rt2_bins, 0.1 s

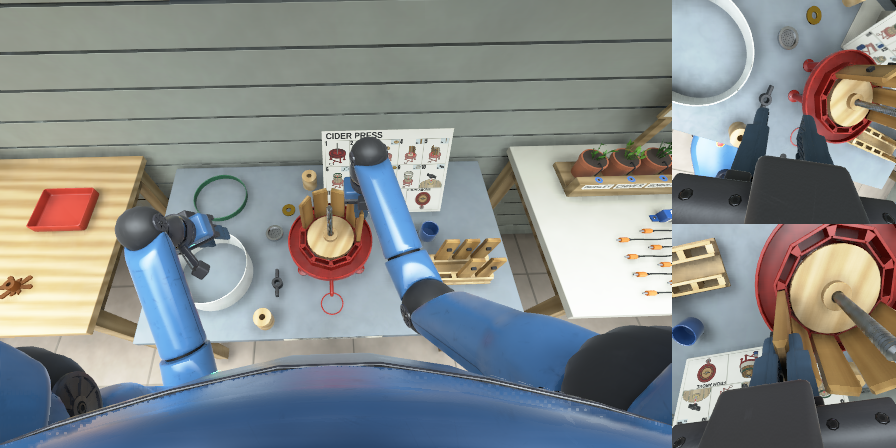R 540 -83 285, 0 0 -100, 0 100 0, 11. L 442 262 349, 37 -22 -90, 28 -90 33, 30. Base. Camera 95 -2 1029, 48 -2 -88, -3 -100 0

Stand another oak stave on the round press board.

0 128 128 120 128 128 128 255 128 128 128 128 128 128 175 128 128 128
